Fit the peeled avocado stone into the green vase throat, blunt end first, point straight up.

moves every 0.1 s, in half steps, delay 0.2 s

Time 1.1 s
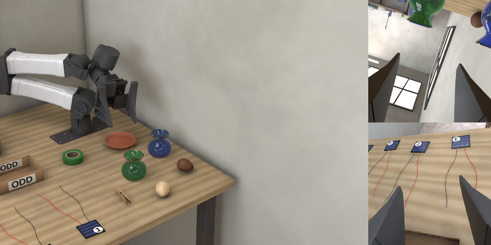C528 R339711532582538457449512415075 L460712642550528418583512554075

hold
L510492488508504497500
L526480468520510495500
L542478441540522496500
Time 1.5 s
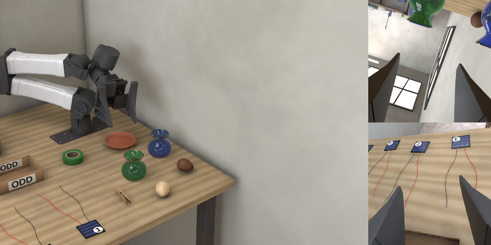C528 R339711532582538457449512415075 L460712642549528418583512554075

L563476418562530495500
L585480403577534491500
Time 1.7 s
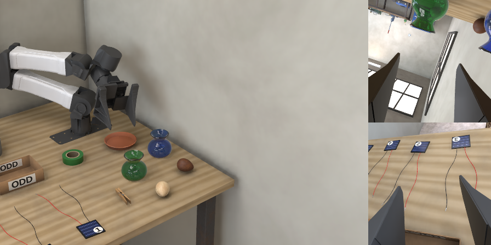C528 R339711532582538457449512415075 L459713638541536416587514548075

L599488391589538487500
L601498390595542486500
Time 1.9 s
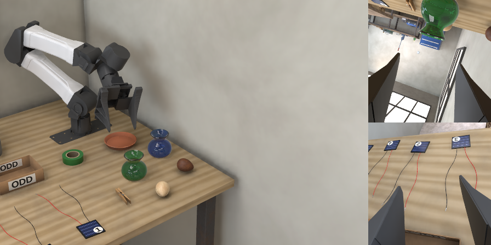C528 R339711532582538457449512415075 L462711630529550418592510539075

L592512396602546491500
L576530412605548497500
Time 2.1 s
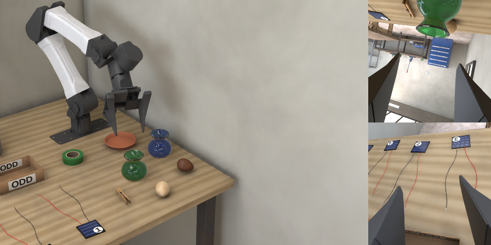C528 R339711532582538457449512415075 L472708615521567429596498527075

L559548433605548501489
L542572456602546505500
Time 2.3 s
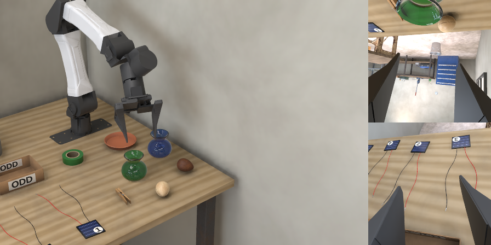C528 R339711532582538457449512415075 L480708604516580442598492515071

L529592474598542508500
L521594489588538509500
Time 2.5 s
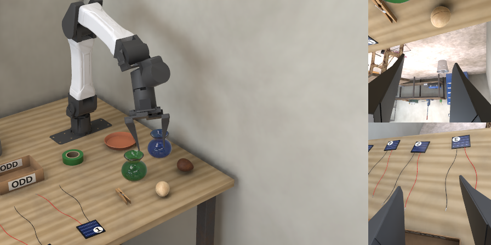C528 R339711532582538457449512415075 L484711597512588453599489506064

L514582498574532509500
L506556511558526508500
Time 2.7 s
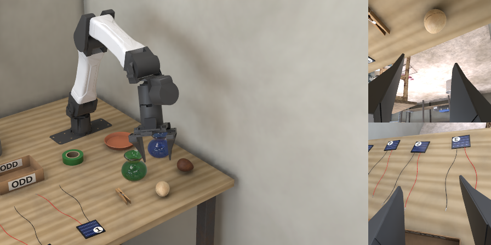C528 R339711532582538457449512415075 L487718593508595470599491496064

L497528521
L494508525
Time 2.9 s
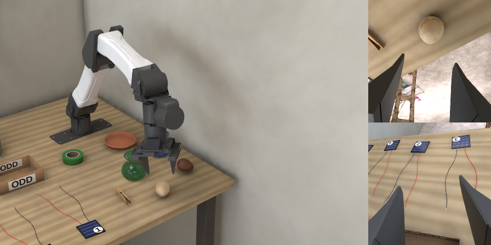C528 R339711532582538457449512415075 L489724591504599486599494487064

hold
L495500511510504501497
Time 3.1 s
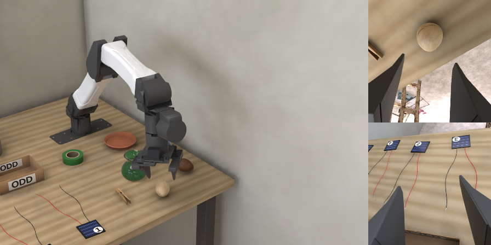C528 R339711532582538457449512415075 L488725593502600491599496485064

L501512504508500501500
L506526499508492501497
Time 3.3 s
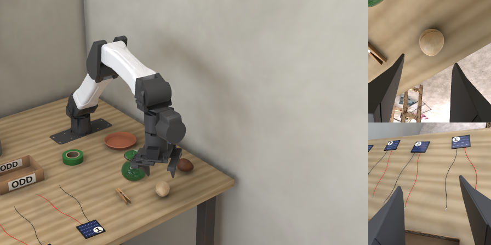C528 R339711532582538457449512415075 L488724594502600492599497485061

L508542503510486503500
L507558509517482504500
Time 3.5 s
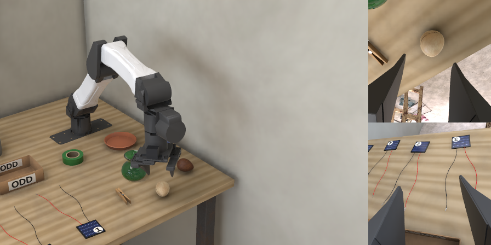C528 R339711532582538457449512415075 L488724594502600493599497485058

L504570516517482504500
L504574514514486502497
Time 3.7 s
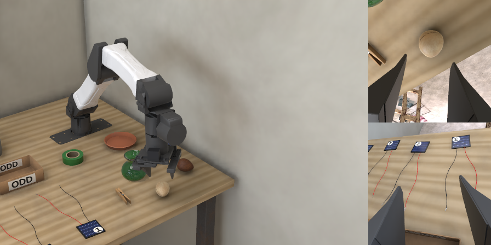C528 R339711532582538457449512415075 L489727594501600495599498488058

L503566510
L505556507506494499497
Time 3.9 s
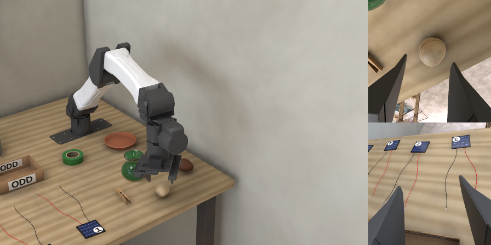C528 R339711532582538457449512415075 L489732595500600499600500491055

hold
L507534503504496499497
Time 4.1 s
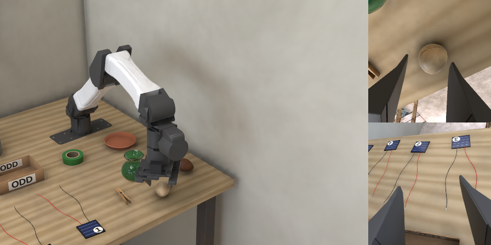C528 R339711532582538457449512415075 L488734595500600500600500492052

hold
L505524505504496499497
